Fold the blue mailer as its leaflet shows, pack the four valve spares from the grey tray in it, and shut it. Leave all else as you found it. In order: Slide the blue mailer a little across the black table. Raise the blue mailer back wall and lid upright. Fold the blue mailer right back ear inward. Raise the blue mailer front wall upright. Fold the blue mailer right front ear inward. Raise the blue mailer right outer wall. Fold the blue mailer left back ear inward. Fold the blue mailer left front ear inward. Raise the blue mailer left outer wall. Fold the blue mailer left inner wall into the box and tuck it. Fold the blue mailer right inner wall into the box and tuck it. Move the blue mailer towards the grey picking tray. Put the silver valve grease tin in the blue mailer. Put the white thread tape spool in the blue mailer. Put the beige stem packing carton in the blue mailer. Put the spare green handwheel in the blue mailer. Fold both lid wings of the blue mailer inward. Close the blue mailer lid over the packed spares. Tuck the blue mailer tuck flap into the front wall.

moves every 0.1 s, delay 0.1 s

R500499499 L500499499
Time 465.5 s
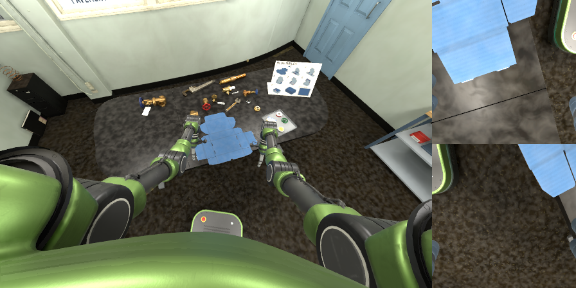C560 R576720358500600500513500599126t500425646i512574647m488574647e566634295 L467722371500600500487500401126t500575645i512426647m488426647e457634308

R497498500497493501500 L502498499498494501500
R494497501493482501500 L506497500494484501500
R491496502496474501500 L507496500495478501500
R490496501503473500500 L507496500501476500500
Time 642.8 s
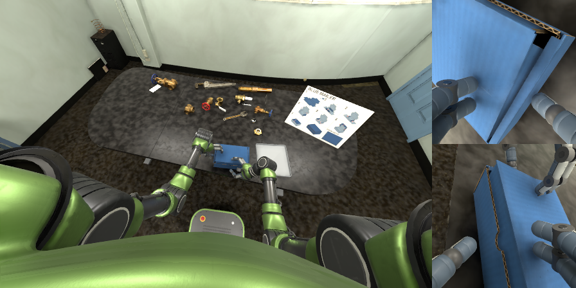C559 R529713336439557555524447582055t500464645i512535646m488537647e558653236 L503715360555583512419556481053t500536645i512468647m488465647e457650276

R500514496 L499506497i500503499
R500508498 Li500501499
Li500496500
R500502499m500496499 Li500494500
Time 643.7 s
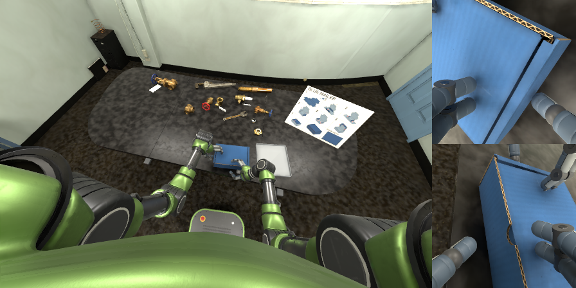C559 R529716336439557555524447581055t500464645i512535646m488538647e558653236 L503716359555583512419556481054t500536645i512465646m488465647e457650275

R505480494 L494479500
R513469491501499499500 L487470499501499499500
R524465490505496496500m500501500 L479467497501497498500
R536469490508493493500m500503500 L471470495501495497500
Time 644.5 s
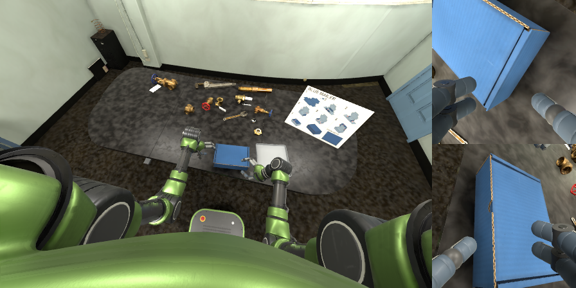C559 R549702331439557555504433574054t500464645i512535646m488535646e556652232 L488702358559579519425562476054t500536645i512465646m488465647e451652267

R564482490516485485500 L456483491502491493500
R554485491513488487500 L463485492502493494500
R535491494508492491500 L477490494
L489495497
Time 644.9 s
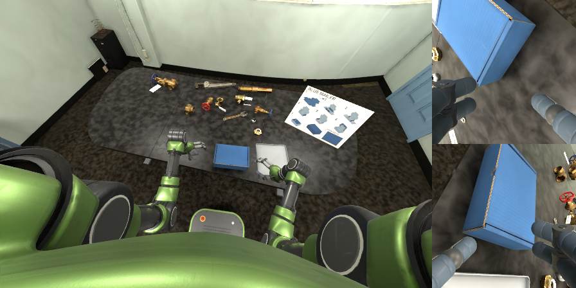C559 R567697328439557555485424563054t500464645i512535646m488535646e555653234 L476697356562574525431567472054t500536645i512465646m488465647e449653261

hold
hold
hold
R500499499
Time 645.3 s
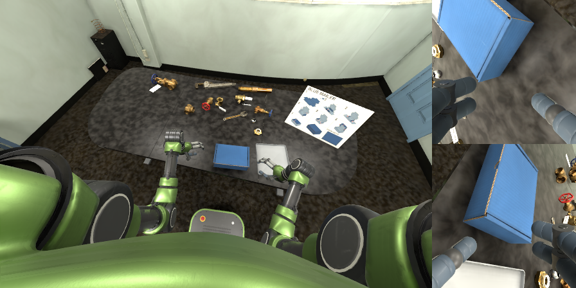C559 R568697328439558555483423562054t500464645i512535646m488535646e555653234 L475697355562574526432567471054t500536645i512465646m488465647e449653260

hold
hold
hold
hold
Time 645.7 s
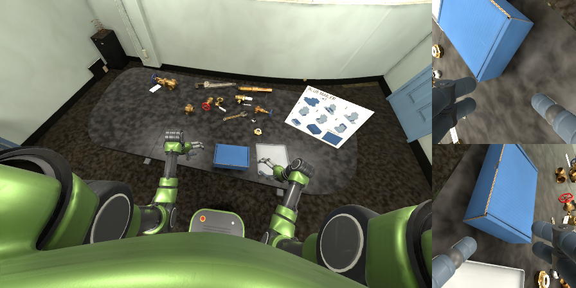C559 R568696328439558555483423562054t500464645i512535646m488535646e555653234 L475697356562574526432567471054t500536645i512465646m488465647e449653260

hold
hold
hold
hold
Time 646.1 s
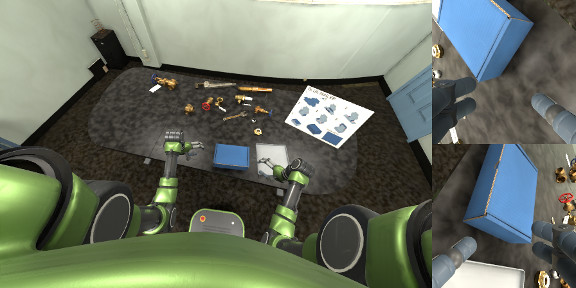C559 R568697328439558555483423562054t500464645i512535646m488535646e555653234 L475697355562574526432567471054t500536645i512465646m488465647e449653260

done
